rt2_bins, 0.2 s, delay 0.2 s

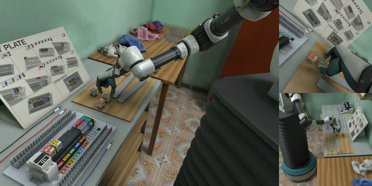R 325 -514 842, 0 0 -100, 77 -64 0, 21, tips 15 21 125, 15 72 126, 7 43 74, -10 40 66, -22 39 60. Base. Camera 452 144 1322, -33 -75 -57, -94 33 11

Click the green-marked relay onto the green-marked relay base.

0 128 129 126 128 128 128 255 128 126 127 128 129 127 128 128 128 128 128 128 128 128 128 128 128 128
